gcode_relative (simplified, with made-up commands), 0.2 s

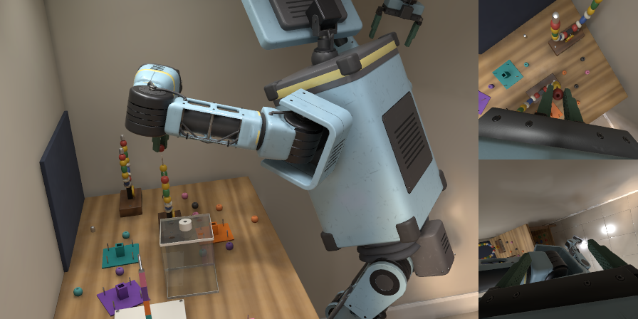R 31 -380 483, 35 0 -94, -77 -57 -28, 110. L 533 175 251, 26 -3 -97, -10 -99 0, 20. Base. Camera -442 1252 765, 51 -78 -37, -85 -52 -6

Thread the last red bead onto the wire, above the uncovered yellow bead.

T2 G91 G1 X-0.2 Y0.1 Z-6.0 A0.0 B0.0 C0.0 S0.0
